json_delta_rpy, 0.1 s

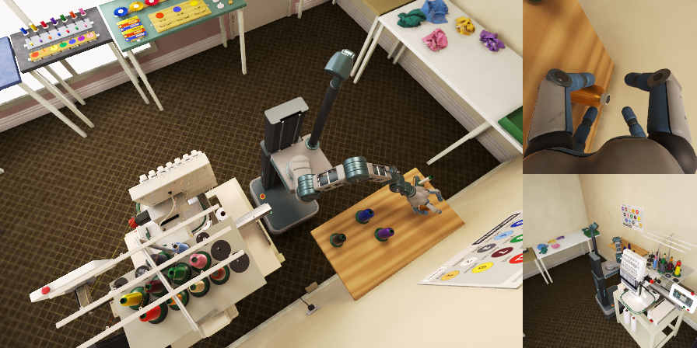R 576 475 79, 66 62 -42, 70 -32 64, 73, tips 0 -46 157, 46 0 157, 0 46 157, -46 0 157. Base. Camera 480 -475 1338, -33 18 -93, 45 89 1

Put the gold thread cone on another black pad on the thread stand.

{"arm": {"grip": 0.44, "thumb": {"thumb_x": 0.0, "thumb_y": 6.1, "thumb_z": 0.0}, "index": {"index_x": -6.1, "index_y": 0.0, "index_z": 0.0}, "middle": {"middle_x": 0.0, "middle_y": -5.9, "middle_z": 0.0}, "ring": {"ring_x": 6.1, "ring_y": 0.0, "ring_z": 0.0}}}
